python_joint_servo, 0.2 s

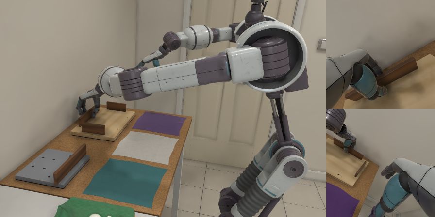R joints 90 85 -79 122 58 -55 48, 611 -428 219, 0 1 -100, 100 -2 0, 119, tips 21 -14 152, 30 130 154, 6 130 155. L joints 93 5 -95 64 38 -62 76, 877 -158 49, 5 -1 -100, -100 -2 -5, 27, tips 21 -34 154, 30 -81 155, 6 -82 155. Torso joints 504. Base. Camera 209 1259 697, 17 -92 -36, -98 -20 6
right.servo_j([1.567, 1.488, -1.374, 2.133, 1.006, -0.966, 0.843])
right.gripper.move(0.119)
right.move_thumb(0.021, -0.014, 0.152)
right.move_index(0.030, 0.130, 0.154)
right.move_middle(0.006, 0.130, 0.155)
left.servo_j([1.627, 0.089, -1.662, 1.109, 0.671, -1.074, 1.334])
left.gripper.move(0.027)
left.move_thumb(0.021, -0.034, 0.154)
left.move_index(0.030, -0.081, 0.155)
left.move_middle(0.006, -0.082, 0.155)
torso.move(0.504)
base.move(0.000, 0.000, 0.000)

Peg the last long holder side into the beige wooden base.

left.servo_j([1.638, 0.096, -1.653, 1.127, 0.678, -1.090, 1.330])
left.gripper.move(0.028)
left.move_index(0.030, -0.082, 0.155)
left.move_middle(0.006, -0.082, 0.154)
